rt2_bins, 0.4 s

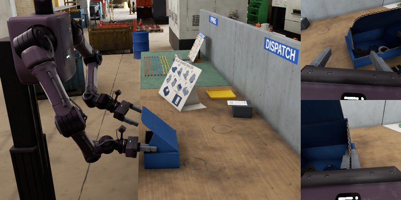R 485 -93 98, 99 -1 -11, -1 -100 -1, 2. L 410 140 147, 90 -20 -38, -28 -94 -18, 100. Base. Camera 516 -1310 759, -3 94 -34, 100 2 -4

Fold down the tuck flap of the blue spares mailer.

0 128 128 128 128 128 128 254 120 140 157 163 180 80 22 128 128 128
